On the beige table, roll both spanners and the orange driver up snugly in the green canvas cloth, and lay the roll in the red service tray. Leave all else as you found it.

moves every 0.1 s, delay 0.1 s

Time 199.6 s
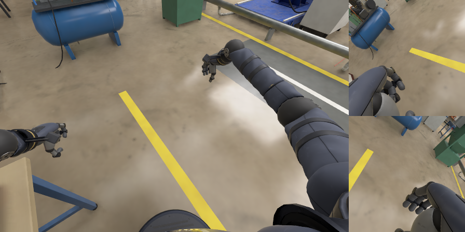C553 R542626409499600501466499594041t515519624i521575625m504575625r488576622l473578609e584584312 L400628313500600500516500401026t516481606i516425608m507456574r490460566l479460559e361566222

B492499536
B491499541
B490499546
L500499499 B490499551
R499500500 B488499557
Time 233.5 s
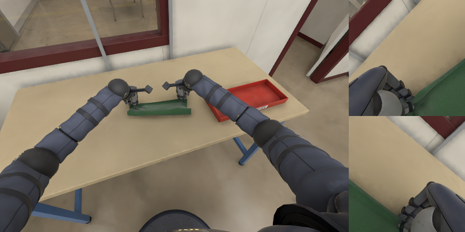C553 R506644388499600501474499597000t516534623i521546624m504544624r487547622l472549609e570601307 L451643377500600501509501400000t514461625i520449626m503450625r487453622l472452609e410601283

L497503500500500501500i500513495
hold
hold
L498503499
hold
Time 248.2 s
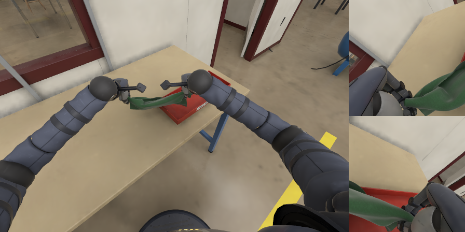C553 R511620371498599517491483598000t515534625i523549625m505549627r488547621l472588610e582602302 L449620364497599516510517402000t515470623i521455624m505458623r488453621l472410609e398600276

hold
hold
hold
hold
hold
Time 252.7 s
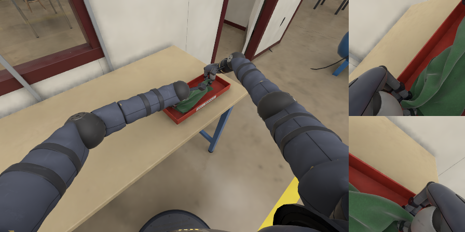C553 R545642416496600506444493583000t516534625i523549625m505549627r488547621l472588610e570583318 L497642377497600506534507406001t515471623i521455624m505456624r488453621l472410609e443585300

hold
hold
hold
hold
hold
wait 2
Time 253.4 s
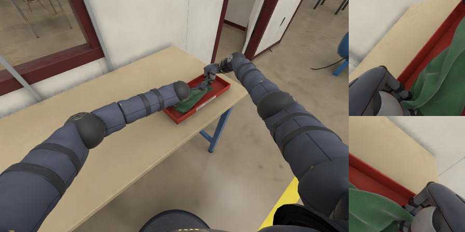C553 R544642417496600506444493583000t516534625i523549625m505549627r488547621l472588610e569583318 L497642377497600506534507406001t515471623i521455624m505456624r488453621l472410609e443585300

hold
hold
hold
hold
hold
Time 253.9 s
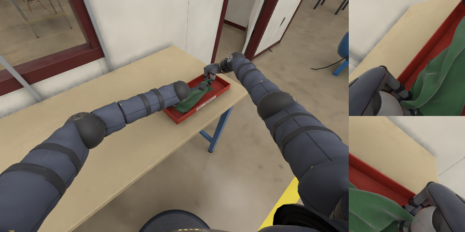C553 R544642417496600506444493583000t516534625i523549625m505549627r488547621l472588610e569583318 L497642377497600506534507406001t515471623i521455624m505456624r488453621l472410609e443585300

hold
hold
hold
hold
hold
hold
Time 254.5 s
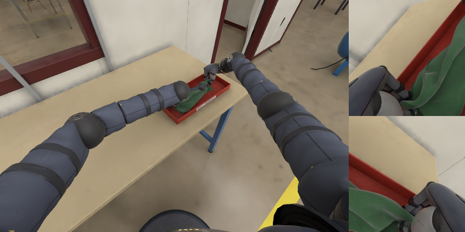C553 R544642417496600506444493583000t516534625i523549625m505549627r488547621l472588610e569583318 L497642377497600506534507406001t515471623i521455624m505456624r488453621l472410609e443585300

hold
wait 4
Li500502499
Lt500499500i500496501m499494501r500495501l500505501
L500500500t500502501i501485503m499485502r499489501l501511502
Lt500504501i500478502m499481501r499480501l500516500
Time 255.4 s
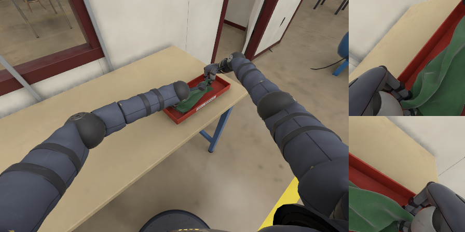C553 R544642417496600506444493583000t516534625i523549625m505549627r488547621l472588610e569583318 L497642377497600506534507406003t515471623i521453624m504453624r487451622l472412609e443585300

Li500482501m500480501r500483500l500513500
Li500488500m500488500r500489499
Li500495499r501495499l500504499
hold
Ll500502500
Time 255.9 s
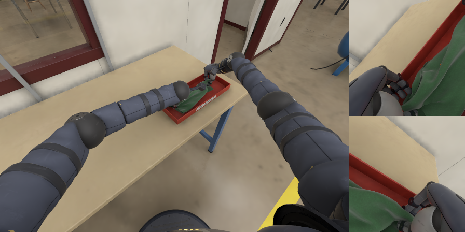C553 R544642416496600506444493583000t516534625i523549625m505549627r488547621l472588610e569583318 L497642376497600506534507406029t515475624i521432625m504431625r487432621l472428609e443585300

L500499500r500499500
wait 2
L500498500
L500491500
L501485500
L505482500
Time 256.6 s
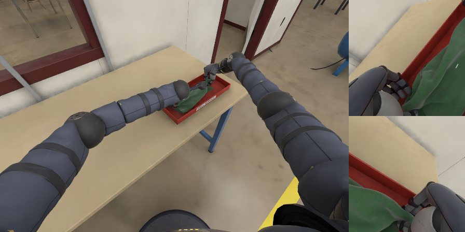C553 R544642416496600506444493583000t516534625i523549625m505549627r488547621l472588610e569583318 L497640377497600506534507406029t515475624i521431625m504431625r488430621l472429609e442585300

L509483500e505486505
L514485500e510483506
L516490500e513487504
L511495500
hold
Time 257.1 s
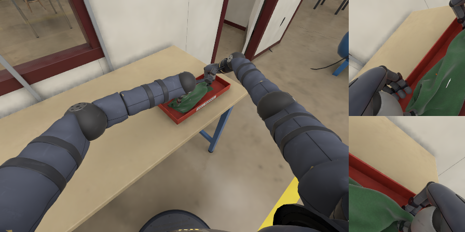C553 R544642417496600506444493583000t516534625i523549625m505549627r488547621l472588610e569583318 L502632377497600506534507406029t515475624i521431625m504431625r488430621l472429609e446578303

hold
hold
hold
hold
L502501498500496500500t500504500i500496500m500496500r500496500l500496500
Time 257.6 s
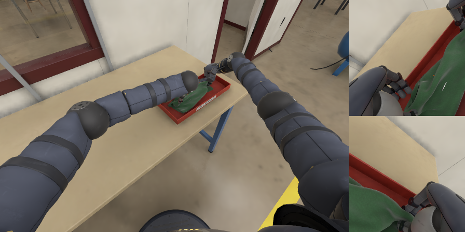C553 R545642416496600506444493583000t516534625i523549625m505549627r488547621l472588610e570583318 L503632377497600506534507406029t515475624i521431625m504431625r488430621l472429609e447578303

L503503495500493500500t500511500i500489500m500488500r500489500l501490500
L505504494499492500500t500511500l500490500
L505504495499492500500r500493500l500493500
L504504495499492500500
L504503495499493500500
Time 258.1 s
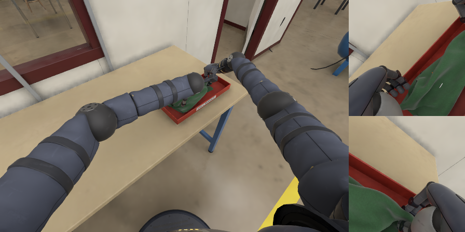C553 R544642416496600506444493583000t516534625i523549625m505549627r488547621l472588610e570583318 L505634374497600505545506411051t515486624i521420625m504420626r488420621l472418610e452579302

hold
hold
hold
hold
L500506500501499501500
L501511501502499501500
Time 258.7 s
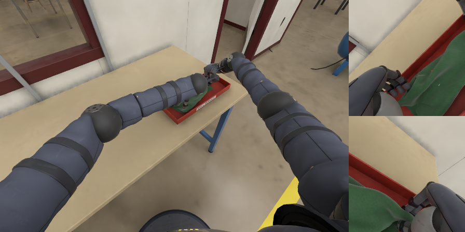C553 R545642416496600506444493583000t516534625i523549625m505549627r488547621l472588610e570583318 L506634374497600504549505413052t515487624i521420625m504419625r488419621l472418610e455579302

L501514500502500501500
L501513501502501502500
L501513500502500502500
L501511500
L500511500500500500500i501500501
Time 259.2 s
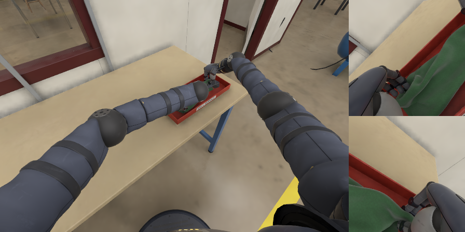C553 R545641417496600506444493583000t516534625i523549625m505549627r488547621l472588610e570583318 L507640375493599509550511414052t515487624i521420624m504420625r488419621l472418610e458582301

hold
hold
hold
hold
hold
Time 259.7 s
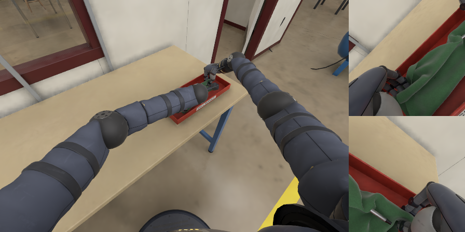C553 R544642417496600506444493583000t516534625i523549625m505549627r488547621l472588610e570583318 L506642374494599508550510414052t515487624i521420626m504419625r488419621l472418610e458583300

hold
L500501500
L499503500
L499504500
L499505500
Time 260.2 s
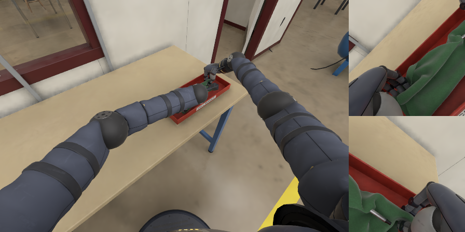C553 R545642417496600506444493583000t516534625i523549625m505549627r488547621l472588610e570583318 L506643374494599508550510414052t515487624i522420626m504419625r488419621l472418610e458583300

hold
Lt500498501i499502500m500502500r500502500
Lt500495501i499505500m500505500r500505500l500503500
Li500505500m500505500
L499504500i500505500m500505500r500505500l500503500
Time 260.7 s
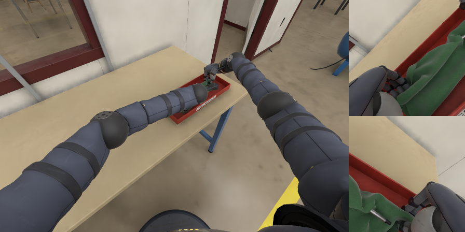C553 R545642417496600506444493583000t516534625i523549625m505549627r488547621l472588610e569583318 L507643375494600508550510414048t514486625i521423626m504423625r488422622l472419610e459583300

Lt501495500i500506500m500505500r500505500l500503500
Lt501495500i500506500m500505500r500505500l500503500
Lt501495500i500506500m500505500r500505500l500503500
L499505501t501494500i500506500m500505500r500505500l500503500
Lt501494500i500506500m500505500r500505500l500504500
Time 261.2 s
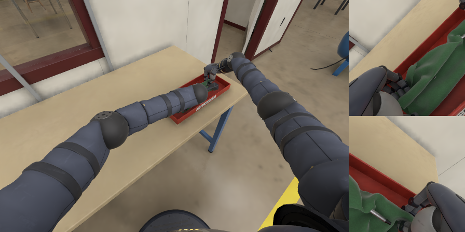C553 R544642417496600506444493583000t516534625i523549625m505549627r488547621l472588610e570583318 L507643374494600508550510414035t514480625i521432626m504430625r488430622l472424610e459583300

Lt501494500i500506500m500505500r500505500
Lt501494500i500506500m500505500r500505500l500504500
Lt501494500i500506500m500505500r500505500l500505500
Lt501494500i500506500m500505500r500505500l501505500
Lt500494500i500507500m500505500r500505500l501506500
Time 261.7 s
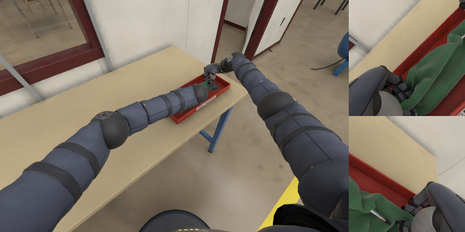C553 R544642417496600506444493583000t516534625i523549625m505549627r488547621l472588610e570583318 L507643375494600508550510414019t515473625i521440626m504438625r488438622l472430610e459583300

Lt500494500i500507500m500506500r500505500l500506500
Lt500494500i500507500m500506500r500505500l500506500
L499504500t500494500i500508499m500506500r500505500l500506500
L499505500t501494500i500507498m500506500r500505500l500506500
Lt501493499m500506499r500505500l500506500
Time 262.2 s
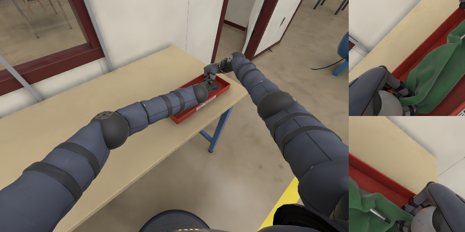C553 R544642417496600506444493583000t516534625i523549625m505549627r488547621l472588610e570583318 L507643375494599508550510414004t514466625i521449626m504446626r488445622l472439610e459583300

Lt501497499m500507499r500505500l500506500
L499505500t501491498m500503499r500506500l500509499
Lt502484495i499507497m501503498r500504500
Lt502478493i499510496m501504497
L499504500t502478492i498511495m501505497
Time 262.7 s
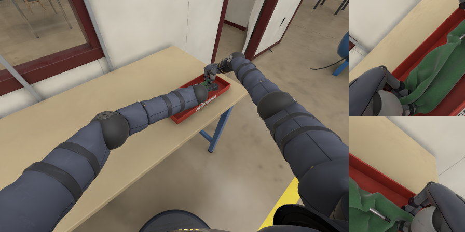C553 R545642417496600506444493583000t516534625i523549625m505549627r488547621l472588610e570583318 L507643375494599508550510414000t515465625i521450626m504449626r487453622l472450609e459583300

hold
hold
hold
R501493499 L497496501
R501485498501500501500 L496487502500500501500
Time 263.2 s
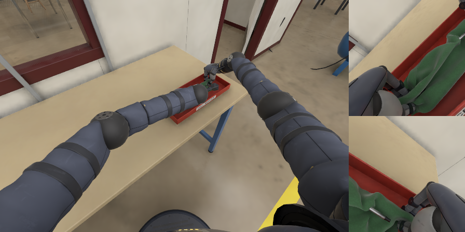C553 R544641417496600506444493583000t516534625i523549625m505549627r488547621l472588610e569583318 L507643374494599508550510414000t514464625i520448626m504449625r487453622l472451609e459583300

R503480496501500502500 L496479503500501501500
R503477495502500502500 L497476502500502501500
R504477494502500502500 L496476503501502501500
R503479495502500502500 L496478503501503501500
R502487497 L497486502
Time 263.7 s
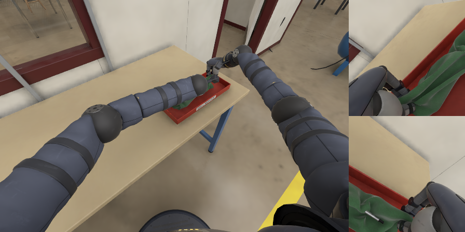C553 R546631414493599509445489582000t515534625i523549625m505549627r488547621l472588610e579584314 L504632376492599509547512413000t514463625i520448626m504449625r487453622l472451609e455579302

hold
hold
hold
hold
R501493499498500498500 L500493498503500502500
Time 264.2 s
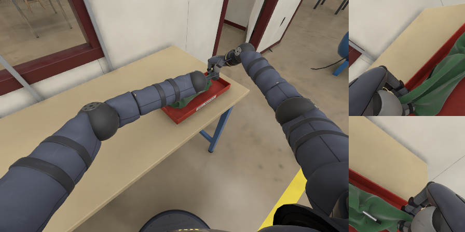C553 R546629414492599510445488582000t515534625i523549625m505549627r488547621l472588610e582584313 L504630376492599509546512412000t514463625i520448626m504449625r487453622l472451609e453578302

R503487498495500496500 L501488497505500504500
R503483498494500495500 L501484496507500506500
R503483497494500495500 L501484494507500506500e500491503
R504483497494500495500 L502484494507500506500
R505483497493500495500 L501484495507500506500
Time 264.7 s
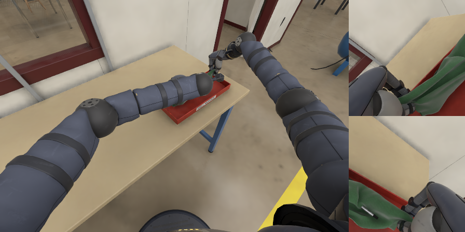C553 R548622412500600501444499583000t516534625i523549625m505549627r488547621l472588610e580579316 L504623375484597519544525414000t514463625i520448626m504449625r487453622l472451609e453576303

R504483498494500495500 L502485495507500506500
R503485498495500495500 L501486496506500505500
R501491498 L500491497504500503500
L500497499
R501499500499500500500
